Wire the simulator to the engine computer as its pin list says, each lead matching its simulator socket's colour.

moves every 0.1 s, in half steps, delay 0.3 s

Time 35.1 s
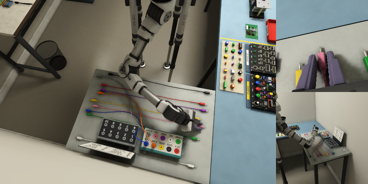C566 R579733299577561484479500402019e478711377

hold
hold
hold
hold
hold
hold
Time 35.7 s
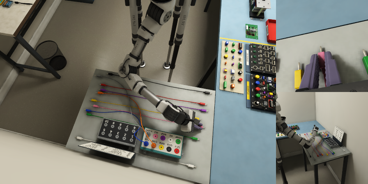C566 R579733298577561483479500402011e478711377

hold
R498498501500498504500
R494488501501496511500
R483470497498494519500
R472456494497492526500
R458452492497490535500
R445456489497488542500
R436462488495486547500
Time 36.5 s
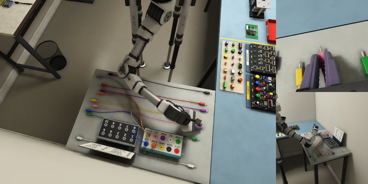C566 R577731298573567485481498402011e477707374

R427466485497484551500
R425466484495484552500
R423466485495484552500
R424474487495486552500
R426482486496486554500e515432477
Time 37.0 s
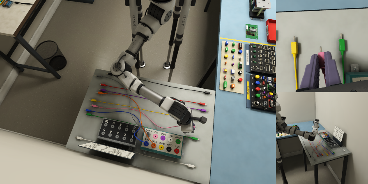C566 R562720296544589489495490401011e473684363

R426496486496484554500
R428506487497484551500
R429508489495484552500
R429508489495486552500
R433508487496486549500
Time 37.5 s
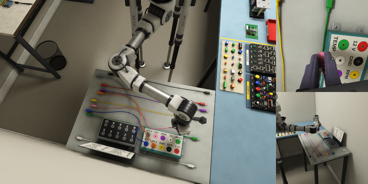C566 R543715292499599488515488402011e475664357

R434510484497486547500
R440510483496488540500
R451508482496490531500
R464508487497494521500
R478504491498496514500
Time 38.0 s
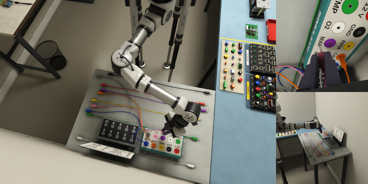C566 R524717289457588481532496405011e479653354

R489502496
hold
hold
hold
R504508503
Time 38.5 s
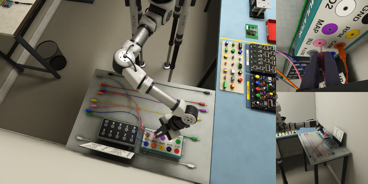C566 R516719286443579477538500408011e481651353

R504512503
R503516501
R500516500
R501526502
R503536501e501528497
R503538501
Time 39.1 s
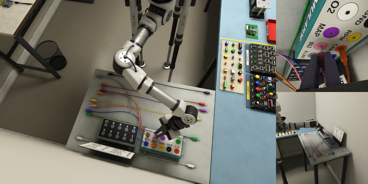C566 R516721286443579477538500407011e481652353

R501536502
R501516502
R501502502
R501498502
hold
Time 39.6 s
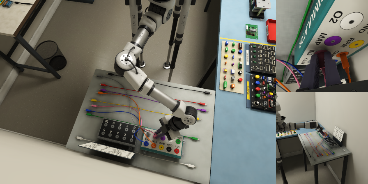C566 R516724286441577475538499407011e482655352

hold
R501498502502500499510
R502498504502500499508
hold
hold
hold
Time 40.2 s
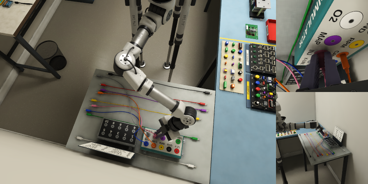C566 R516724286443579476538500408011e481655353

hold
R502496499
R507488501
R516478505499502498500
R526468512501502493500
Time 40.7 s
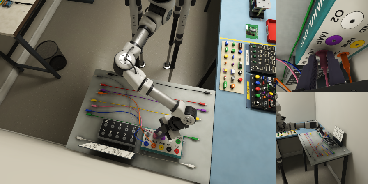C566 R516724286443579477538500408019e481655353

R538468517503504483500
R551478521503510470500
R560490526503514458500
R566496529506514450500
R566498529506516445500
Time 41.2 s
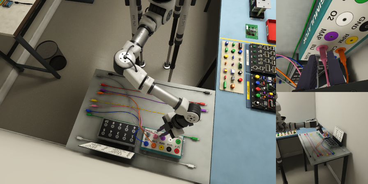C566 R522718288448582478537498407019e481652353

R568498528506516445500
R566500529506516445500e470560524
R564502528506516445500e468568530
R561506528506516445500e471574532
R560506526506516445500
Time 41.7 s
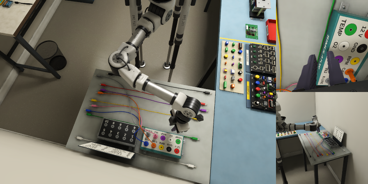C566 R541716296491599487519489402019e473663358

R557508525506516445500
R557508525504516446500
R556512526504516446500
R555520524505514448500
R549530522504514451500
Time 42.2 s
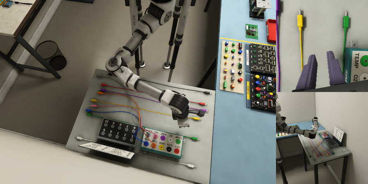C566 R555717303533594490500489401019e468679365

R547540521504512455500
R536540518503510465500
R526532512502506477500
R515520508503504487500
hold
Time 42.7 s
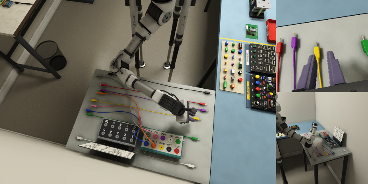C566 R568723309570570486484497401019e468704380

hold
hold
R507508501500498500500
R515516499
R515524499500498500500
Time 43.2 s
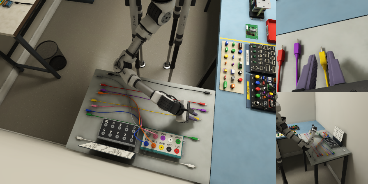C566 R572727310577562484480500402019e470712386

R511526499
R509524500e512514505
R504518500
R502510499
hold
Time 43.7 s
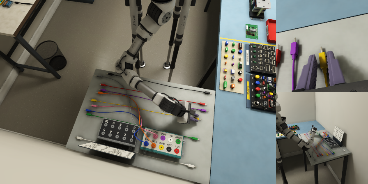C566 R575732310577562485481500402019e472714385

hold
R499506498501500502481
hold
hold
hold
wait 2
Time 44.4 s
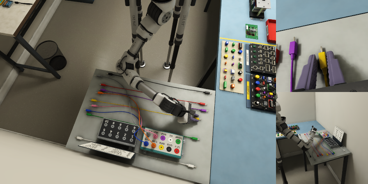C566 R575733310578561485481500402015e473715386

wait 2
R498498501500498504500
R495488498501496511500
R486470489498494519500
R478458482497492526500
R467456474497490535500
R455458464497488542500
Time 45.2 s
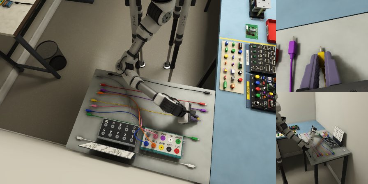C566 R575733310576564486482499402011e472713384

R447460457495488547500
R441462454494486550500
R440466452493486553500
R440468452493484553500
R439474455495484552500
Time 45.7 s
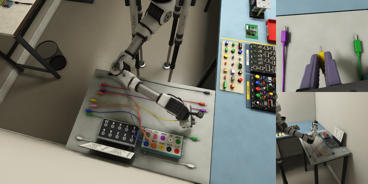C566 R565722302552585490493492401011e470690368

R439482455495486552500
R441496454495486552500
R441506454493486553500e544454471
R442510455493486553500e542464477
R444508456494484550500e545468477
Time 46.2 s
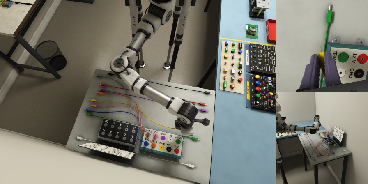C566 R549715290508599490512489401011e478666355

R444508456494484550500e541476479
R444508461495486547500
R448510468496490540500
R453510474496492531500
R466508481497494521500
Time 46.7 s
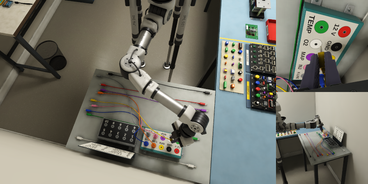C566 R534717278465592483530494405011e489656349

R477506489497496513500
R489502496498498505500
hold
hold
hold
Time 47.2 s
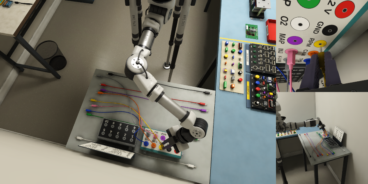C566 R523719272444579477537500407011e494654347

R502506499
R504512500
R503514501
R502516499
R500528500
R503540501
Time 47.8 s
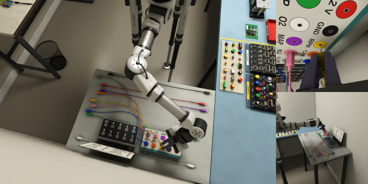C566 R523720272443579477537500407011e494655347

R503536501
R503526501
R503514501503498496500
R503500501
R503496501
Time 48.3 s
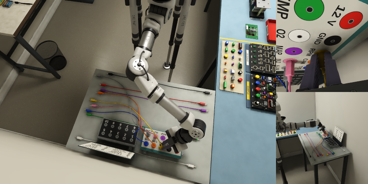C566 R523724272442578476537499407011e495657346

hold
hold
R503496501500500500510
R503496501500500500508
hold
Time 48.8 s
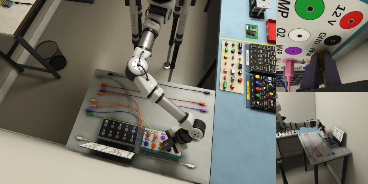C566 R523724272443579477538500407011e494657347

hold
hold
hold
R503498501
R505490502
R514480506501500497500
